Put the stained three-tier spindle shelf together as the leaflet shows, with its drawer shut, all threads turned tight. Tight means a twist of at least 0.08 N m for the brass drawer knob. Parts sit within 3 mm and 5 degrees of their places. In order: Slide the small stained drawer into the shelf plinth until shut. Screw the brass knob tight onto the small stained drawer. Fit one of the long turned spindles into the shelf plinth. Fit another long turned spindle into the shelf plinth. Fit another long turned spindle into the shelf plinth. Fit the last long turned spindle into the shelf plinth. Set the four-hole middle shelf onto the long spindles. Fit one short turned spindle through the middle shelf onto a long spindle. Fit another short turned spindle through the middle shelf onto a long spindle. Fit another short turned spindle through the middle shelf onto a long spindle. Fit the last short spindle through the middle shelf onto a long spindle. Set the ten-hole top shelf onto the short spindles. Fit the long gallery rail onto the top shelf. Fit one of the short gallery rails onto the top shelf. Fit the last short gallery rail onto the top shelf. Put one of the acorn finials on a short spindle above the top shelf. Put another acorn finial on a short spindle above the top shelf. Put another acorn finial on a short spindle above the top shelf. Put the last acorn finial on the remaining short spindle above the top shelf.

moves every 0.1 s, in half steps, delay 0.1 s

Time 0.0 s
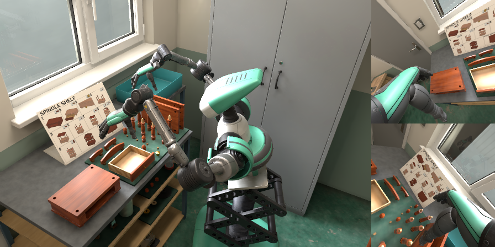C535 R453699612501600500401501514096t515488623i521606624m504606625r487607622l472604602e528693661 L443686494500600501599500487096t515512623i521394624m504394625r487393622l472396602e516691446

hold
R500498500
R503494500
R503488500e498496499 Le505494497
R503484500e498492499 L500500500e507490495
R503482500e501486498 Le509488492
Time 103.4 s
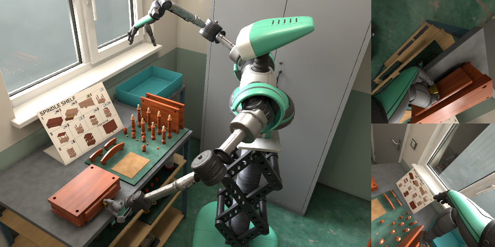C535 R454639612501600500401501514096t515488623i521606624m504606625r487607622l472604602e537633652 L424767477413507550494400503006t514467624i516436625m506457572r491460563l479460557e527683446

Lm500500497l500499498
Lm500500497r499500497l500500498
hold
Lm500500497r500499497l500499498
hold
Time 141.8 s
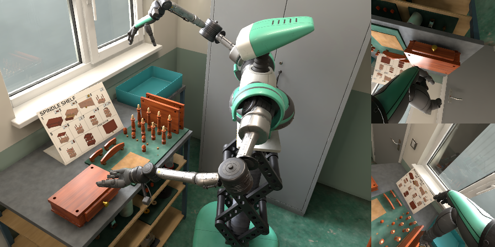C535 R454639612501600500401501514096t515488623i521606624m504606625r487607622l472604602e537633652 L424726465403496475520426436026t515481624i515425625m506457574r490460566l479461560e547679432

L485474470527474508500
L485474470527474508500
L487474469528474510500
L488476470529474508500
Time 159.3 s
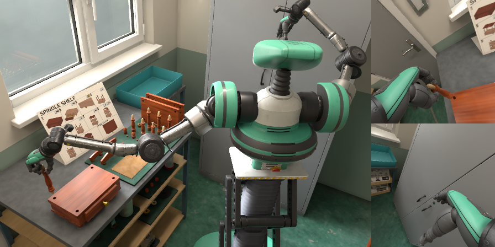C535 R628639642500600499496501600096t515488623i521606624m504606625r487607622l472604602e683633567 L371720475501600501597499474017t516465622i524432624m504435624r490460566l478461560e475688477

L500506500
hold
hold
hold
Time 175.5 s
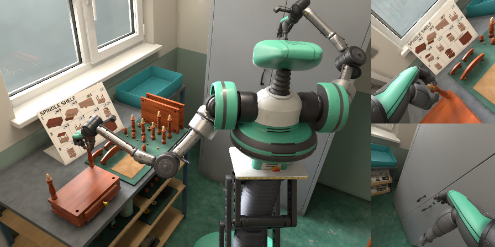C535 R628639642500600499496501600096t515488623i521606624m504606625r487607622l472604602e683633567 L400728522500600503571502430017t516465622i523432625m504435623r490460566l478461560e490707475

L500510500502500501500
L500510500
L501510498
L501508498
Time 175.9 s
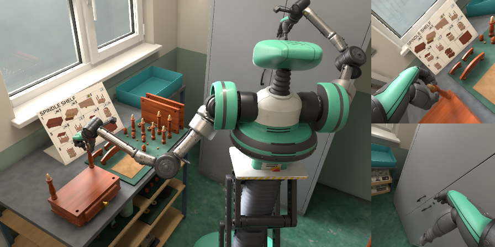C535 R628639642500600499496501600096t515488623i521606624m504606625r487607622l472604602e683633567 L400730522499600504571503430017t516465622i523432625m504435623r490460566l478461560e491708475

L500508500
L500506500
L500500500
hold
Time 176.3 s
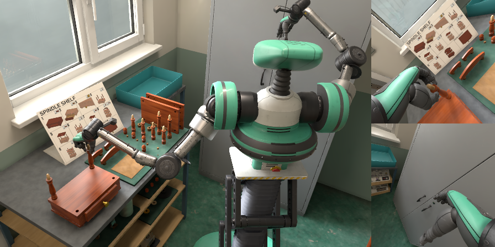C535 R628639642500600499496501600096t515488623i521606624m504606625r487607622l472604602e683633567 L400731522499600504571503430017t516465622i523432625m504435623r490460566l478461560e492709476

hold
hold
hold
hold
L500498500t501494498
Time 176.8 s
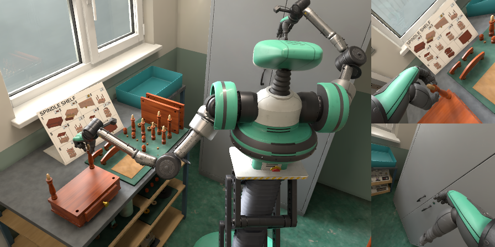C535 R628639642500600499496501600096t515488623i521606624m504606625r487607622l472604602e683633567 L400731522499600504571503430017t516465622i523432625m504435623r490460566l478461560e491708476

Lt500497499i500502499m500501499
L500496500t500501500i500499500m500499500
L500494500
L500486500t500502500i500498500m500498500
L500476500t500502500i500498500m500498500
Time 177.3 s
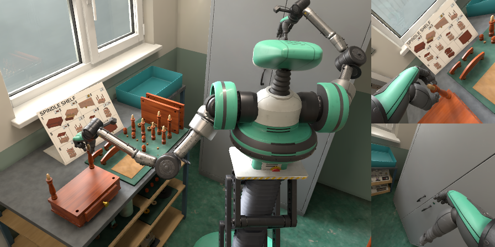C535 R628639642500600499496501600096t515488623i521606624m504606625r487607622l472604602e683633567 L400731522499600504571503430020t516467622i523431625m504433623r490460566l478461560e491708475

L500454500t500503500i500497500m500497500
L503438503t500506501m501497501
L512434514t499508502
L520440529498504499500t499508502m502498502
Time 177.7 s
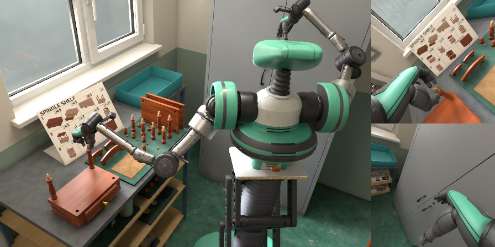C535 R628639642500600499496501600096t515488623i521606624m504606625r487607622l472604602e683633567 L400723522499600504571503430026t516470622i523428625m504430623r490460566l478461560e489706475

L535460552498506499500m501498501
L549480570498508499500t500503501m501498501
L560498584500508500500
L565506591500510500500t500501500
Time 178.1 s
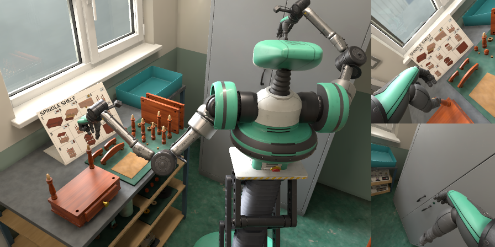C535 R628639642500600499496501600096t515488623i521606624m504606625r487607622l472604602e683633567 L409714534499600503568502427036t515478624i523428625m506428625r490460566l478461560e488706477

L569508594501510498500
L569508594500510497500
L566508594498510499500
L566508594500510500500
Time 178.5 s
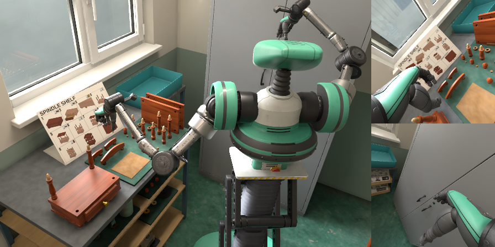C535 R628639642500600499496501600096t515488623i521606624m504606625r487607622l472604602e683633567 L423715553500600502563502422037t515479624i523428625m506427625r490460566l478461560e488708481

L569508594501508498500e488498521
L569508594501510498500
L567508592500510500500
L566508594500510500500
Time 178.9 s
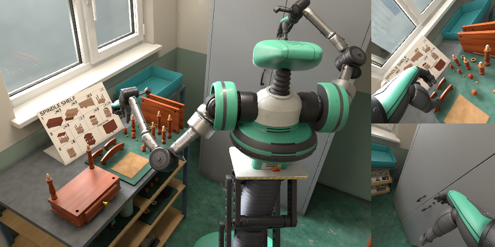C535 R628639642500600499496501600096t515488623i521606624m504606625r487607622l472604602e683633567 L437717572500600502557501418037t515479624i523428625m506427625r490460566l478461560e485708486

L566508594500508500500
L567508595500510500500
L569508594501510498500
L567508592501510498500
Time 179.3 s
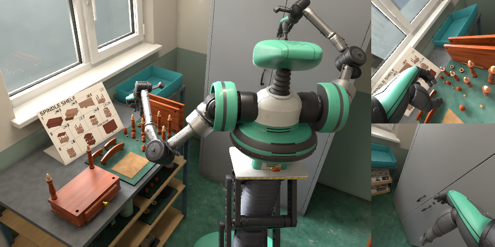C535 R628639642500600499496501600096t515488623i521606624m504606625r487607622l472604602e683633567 L451719592500600500552500414037t515479624i523428625m506427625r490460566l478461560e481705496

L564510590501508498500
L560514584500508500500
L552526573500508500500
L544536561501506498500
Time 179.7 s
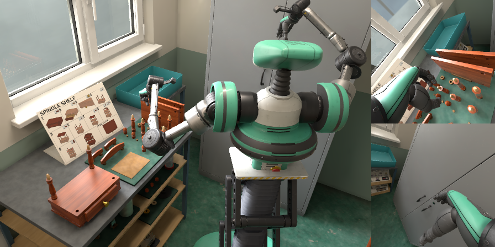C535 R628639642500600499496501600096t515488623i521606624m504606625r487607622l472604602e683633567 L463721607500600500547500412037t515479624i523428625m506427625r490460566l478461560e478702506

L532546543501504498500
L522548530503504500500
L512540517
L505528507
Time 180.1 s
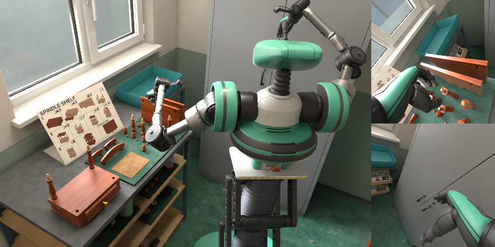C535 R628639642500600499496501600096t515488623i521606624m504606625r487607622l472604602e683633567 L471731618500600500544500410037t515479624i523428625m506427625r490460566l478461560e481705514

L502516501500500500500
hold
hold
hold
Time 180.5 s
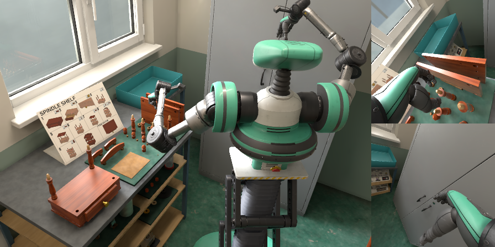C535 R628639642500600499496501600096t515488623i521606624m504606625r487607622l472604602e683633567 L471734618500600500544500410037t515479624i523428625m506427625r490460566l478461560e482706513

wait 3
L500510497
L500522497
L498538499
L498546499
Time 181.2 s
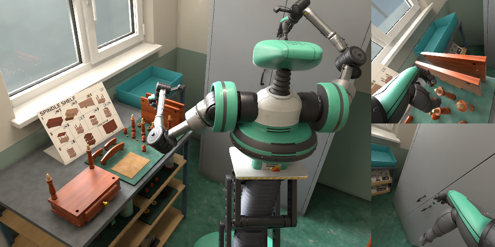C535 R628639642500600499496501600096t515488623i521606624m504606625r487607622l472604602e683633567 L471738618500600500544500410037t515479624i523428625m506427625r490460566l478461560e482707512

L498542499
L500530500
L500514500502500501500
hold
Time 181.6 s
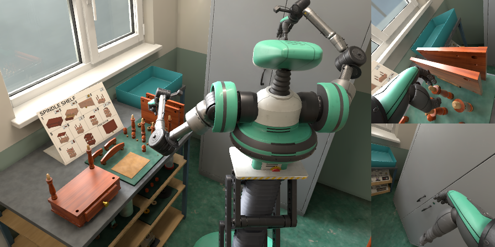C535 R628639642500600499496501600096t515488623i521606624m504606625r487607622l472604602e683633567 L471745618500600500544500410037t515479624i523428625m506427625r490460566l478461560e484708511

hold
hold
Lt500495500i499502500m499502500
hold
Lt501490498i500504499m499504499
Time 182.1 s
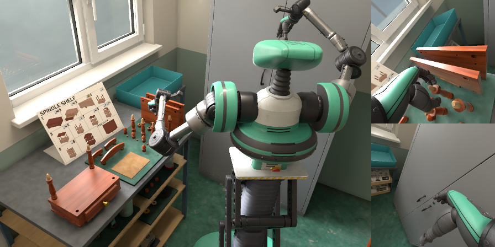C535 R628639642500600499496501600096t515488623i521606624m504606625r487607622l472604602e683633567 L471745618500600500544500410032t515475624i523429625m505429625r490460566l478461560e484708511

Lt501490498i500504499m499504499
Lt501491498i500504499m499504499
Lt501491498i500504499m499504499
Lt501491497i500504499m500504498
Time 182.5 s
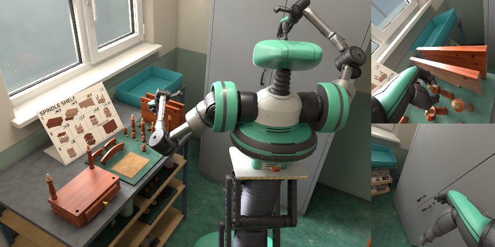C535 R628639642500600499496501600096t515488623i521606624m504606625r487607622l472604602e683633567 L471745618500600500544500410019t516466623i523432624m504434624r490460566l478461560e484708511

Lm500504498
Li500505499m500504499
Lm500504499
hold
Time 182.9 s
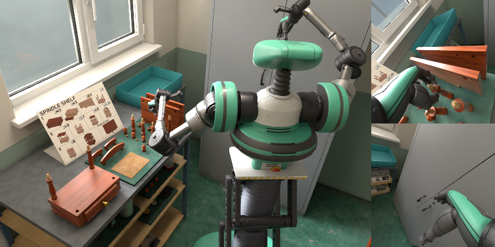C535 R628639642500600499496501600096t515488623i521606624m504606625r487607622l472604602e683633567 L471745618500600500544500410017t516465622i524432624m504436623r490460566l478461560e484708511

Li499505499
hold
L502490501
L502476501
L500452500
